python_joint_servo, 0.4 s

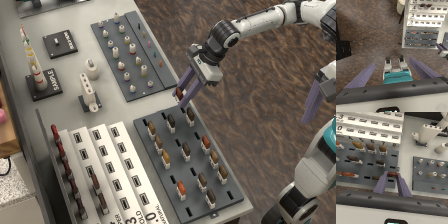R joints -39 42 38 126 48 -72 12, 345 -489 866, 49 -9 -86, -18 -98 0, 33. L joints 145 8 -104 73 143 -103 64, 372 12 1298, 0 0 -100, 0 -100 0, 128. Torso joints 401. Camera 869 206 1991, -33 -48 -81, -83 56 1
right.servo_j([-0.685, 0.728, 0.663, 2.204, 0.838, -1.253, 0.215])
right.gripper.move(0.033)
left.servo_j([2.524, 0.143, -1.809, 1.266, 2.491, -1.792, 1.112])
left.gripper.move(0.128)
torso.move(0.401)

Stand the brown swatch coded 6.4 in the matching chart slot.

right.servo_j([-0.360, 0.981, 0.422, 2.085, 0.878, -1.342, 0.400])
right.gripper.move(0.023)
